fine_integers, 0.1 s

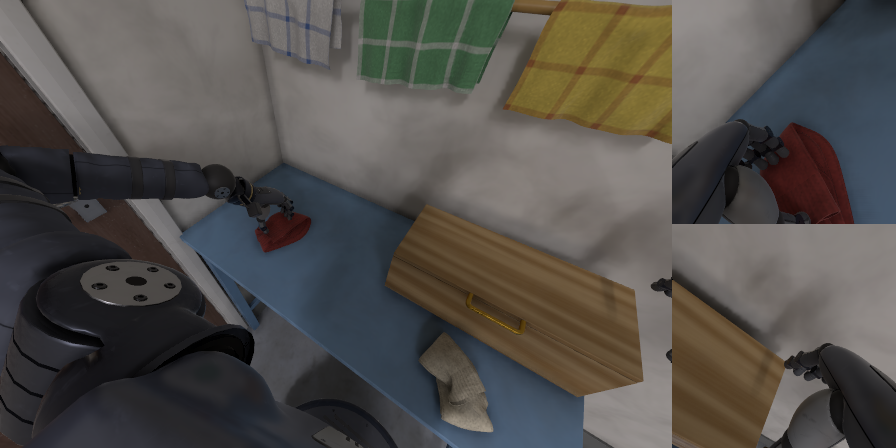R 499 -260 233, 0 0 -100, 100 0 0, 96, tips 15 -12 123, 21 106 124, 4 106 125, -13 107 122, -28 104 102. L 417 460 54, 0 0 -100, -99 17 0, 62, tips 15 -8 124, 21 -85 125, 4 -85 125, -12 -86 122, -27 -88 109. Base. Head 35 48. Camera 115 45 586, 55 38 -74, 57 -82 0
49945,-25957,23278,-22208,-22217,4,9600,1493,-1204,12306,2112,10564,12424,394,10632,12532,-1255,10668,12163,-2816,10435,10223,41742,46042,5375,-20236,24029,65,6240,1500,-794,12413,2133,-8547,12537,392,-8520,12546,-1211,-8592,12180,-2749,-8774,10909,0,0,0,6115,8372

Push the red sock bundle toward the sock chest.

49950,-25952,23272,-22206,-22219,2,9600,1492,-1200,12307,2113,10562,12425,393,10631,12533,-1256,10666,12164,-2816,10434,10224,42173,45968,5461,-20293,23983,-6,6227,1507,-802,12415,2129,-8566,12537,398,-8489,12538,-1207,-8611,12181,-2739,-8772,10910,10,-1,-4,6114,8372
